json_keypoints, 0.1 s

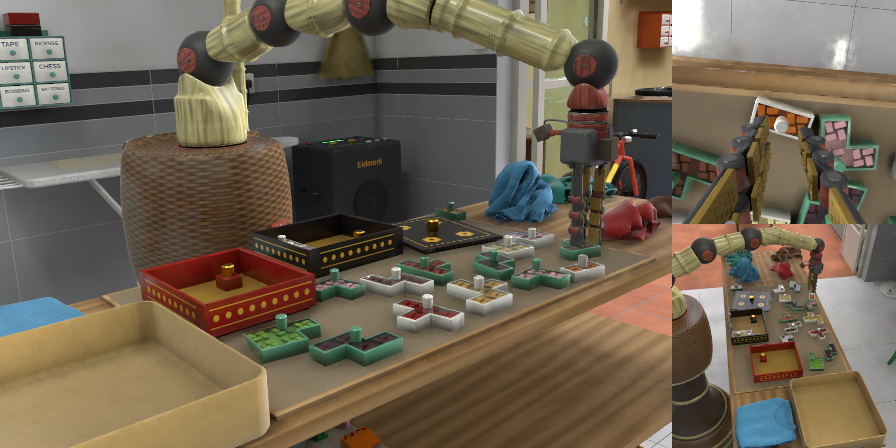R 869 -69 89, -1 0 -100, -28 -96 0, 27. Base. Camera 1042 -1245 398, -47 85 -24, 88 47 -4
{"arm": {"points": [870.1, -69.2, 209.0, 875.9, -46.8, 88.9, 862.8, -91.9, 89.1]}, "base": [0.0, 0.0, 0.000]}

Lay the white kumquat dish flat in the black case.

{"arm": {"points": [870.8, -69.0, 205.0, 876.6, -46.6, 85.0, 863.5, -91.7, 85.1]}}
